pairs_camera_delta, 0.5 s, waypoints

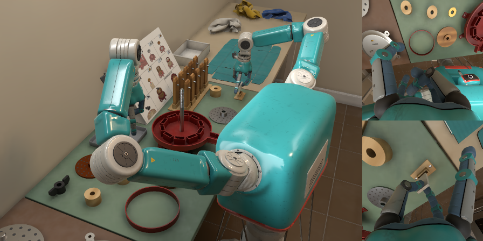R 282 -173 1793, -1 80 60, 92 24 -32, 0, tips 0 -4 122, 88 0 116, 0 8 123, -88 0 116. L -141 -1 1091, 0 81 59, -20 -57 79, 14, tips 0 -26 78, 53 0 123, 0 -53 123, 15 0 89. Base. Camera 1760, 0 -81 -59

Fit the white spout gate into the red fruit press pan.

R: position x=-35 y=+25 z=-96 rotation rx=+0.0 ry=+0.0 rz=+0.0 grip=+1 thumb thumb_x=+0 thumb_y=+29 thumb_z=-27 index index_x=-8 index_y=+0 index_z=+5 middle middle_x=+0 middle_y=-41 middle_z=-47 ring ring_x=+8 ring_y=+0 ring_z=+5 | L: grip=+2 thumb thumb_x=+0 thumb_y=+2 thumb_z=+8 index index_x=+0 index_y=+0 index_z=+0 middle middle_x=+0 middle_y=+0 middle_z=+0 ring ring_x=+2 ring_y=+0 ring_z=-10 | base forward=+0 left=+0 turn_left=+0.0
